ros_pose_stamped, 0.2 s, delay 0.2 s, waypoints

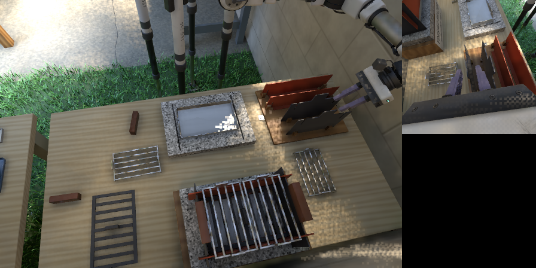R 760 -12 188, -35 -58 -74, -86 52 0, 30. Base. Camera 753 -642 824, -30 31 -90, 68 74 3
pose: {position: {x: 0.7602, y: -0.0123, z: 0.1879}, orientation: {x: 0.459, y: -0.811, z: 0.178, w: 0.317}}
gripper: {position: 0.0305}
base: {forward: 0.0000, left: 0.0000, turn_left: 0.000}

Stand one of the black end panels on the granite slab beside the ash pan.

pose: {position: {x: 0.7467, y: -0.0423, z: 0.1350}, orientation: {x: 0.459, y: -0.811, z: 0.177, w: 0.317}}
